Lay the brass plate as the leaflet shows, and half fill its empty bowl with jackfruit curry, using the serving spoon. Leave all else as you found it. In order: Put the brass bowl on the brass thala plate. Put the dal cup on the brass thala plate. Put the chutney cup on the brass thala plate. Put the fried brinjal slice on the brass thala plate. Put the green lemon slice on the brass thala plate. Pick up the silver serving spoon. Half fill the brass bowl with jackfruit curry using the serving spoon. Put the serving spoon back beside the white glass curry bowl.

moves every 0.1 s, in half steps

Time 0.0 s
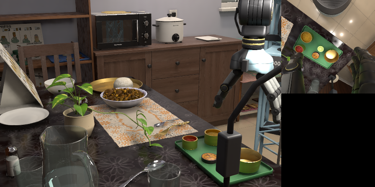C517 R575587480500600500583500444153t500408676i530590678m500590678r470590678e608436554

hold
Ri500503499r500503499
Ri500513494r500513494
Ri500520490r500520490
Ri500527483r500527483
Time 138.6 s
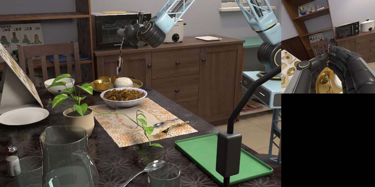C517 R481555654452510587584533542000t500490675i530510677m500509677r470508677e594472626

R633518434479490530500
R614520441482492527500
R593518451485494521500
R565514466489496514500e528488500
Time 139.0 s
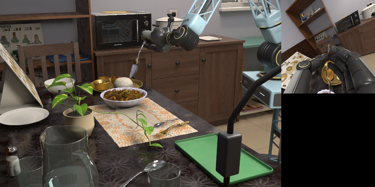C517 R505559642443511581572555543000t500490675i530510677m500509677r470508677e610464624

R539510480493498510500
R517506491
hold
hold
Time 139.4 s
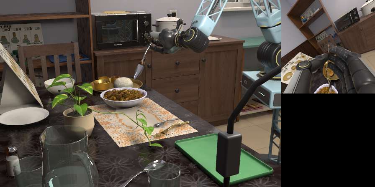C517 R511560639441510580569559543000t500490675i530510677m500509677r470508677e612463625

hold
R499514499497500500500
R499528496496500501500
R496548493496500504500
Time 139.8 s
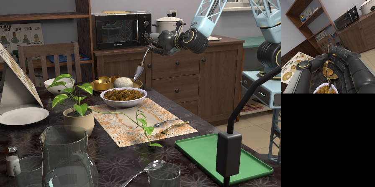C517 R511563639441512580569560542000t500490675i530510677m500509677r470508677e610464624

R493560493494500506500
R493560493493500507500
R496550496490500510500
R499544499489500511500
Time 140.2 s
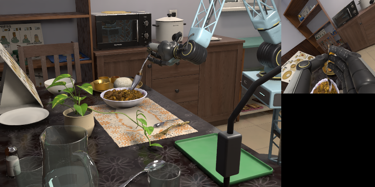C517 R509575637441512580565566538000t500490675i530510677m500509677r470508677e599469621

R501544501489500514500
R503544503486500517500
R503544503485498518500
R503546503483500520500
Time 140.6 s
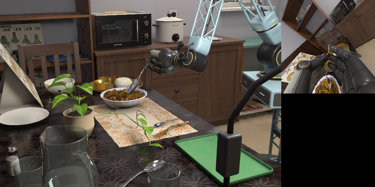C517 R509584637439513578556576532000t500490675i530510677m500509677r470508677e592474619

R501546501482500521500
R500544500482500521500
R500542500482500521500e460528497
R496542496482500521500e459530499
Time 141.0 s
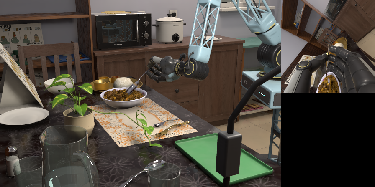C517 R510594637437513577543588521000t500490675i530510677m500509677r470508677e585479618

R491542494483500520500
R490540490483500520500
R489538489483500520500
R487536490485500518500
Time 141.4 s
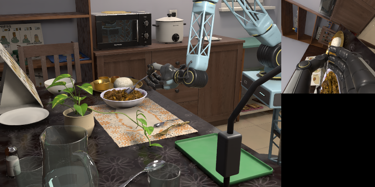C517 R507602636435513575529595509000t500490675i530510677m500509677r470508677e577485616

R487530490485500518500
R493522493485500518500
R497514497485500518500
R503504503486500520500
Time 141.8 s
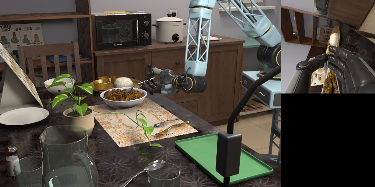C517 R506607634434512574516599499000t500490675i530509677m500509677r470509677e572490615

R507492507485500521500
R517474508487498516500
R523460506490500510500
R523460503494500506500
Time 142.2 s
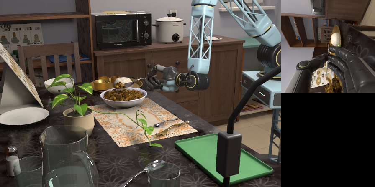C517 R509603636432511573505599490000t500490675i530509677m500509677r470509677e576486616

R520470497e526478508
R525484480e514490497
R527494470
R499500501
